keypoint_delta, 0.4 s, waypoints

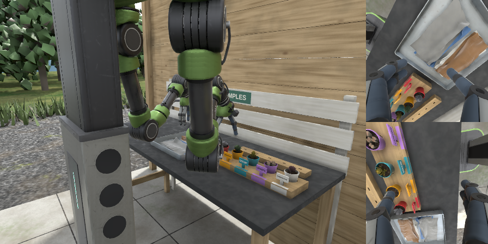R 179 320 1004, 0 100 0, -84 0 -54, 126, tips 0 -75 145, 12 74 146, -12 74 146. L 12 328 1310, 1 100 0, 32 0 95, 79, tips 0 49 145, 12 -47 147, -12 -48 147. Base. Camera 1320, 0 25 97, 100 1 0

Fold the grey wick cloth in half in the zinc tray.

R528490409505500490496499506t500500500i500500500m500500500 L500500500502500504499500495t500500500i500500500m500500500 B500500500
